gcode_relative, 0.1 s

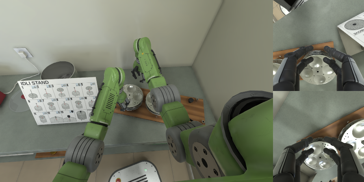R 630 -230 147, 3 1 -100, -85 -52 -4, 28, tips 18 -22 147, 18 22 146, -18 22 146, -18 -22 146. L 477 -47 130, -3 3 -100, 69 72 0, 27, tips 18 22 146, 18 -22 146, -18 -22 146, -18 22 146. Base. Camera 103 -25 804, 54 -18 -82, -32 -95 0

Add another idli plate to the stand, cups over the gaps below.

T1 G91 G1 X6.9 Y3.1 Z-4.3 A-0.7 B0.3 C3.6 S28.0
T2 G91 G1 X0.0 Y0.0 Z0.0 A0.0 B0.0 C0.0 S27.9
